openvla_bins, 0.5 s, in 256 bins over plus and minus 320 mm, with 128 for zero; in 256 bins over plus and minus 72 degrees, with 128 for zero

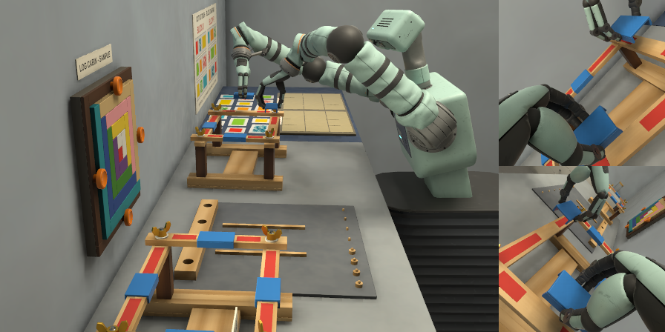R -18 -242 1894, 1 94 33, -9 33 -94, 32, tips 13 18 104, 18 62 105, 4 63 105. L 66 -187 1747, 0 94 34, 100 3 -8, 32, tips 12 -15 104, 18 -60 105, 3 -61 105. Base. Camera 625, 0 -94 -33

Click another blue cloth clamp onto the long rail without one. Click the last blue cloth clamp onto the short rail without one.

131 138 137 128 130 129 55 128 128 128 128 128 128 128 128 128 129 142 138 129 130 129 56 128 128 128 128 128 128 128 128 128 128 128 128
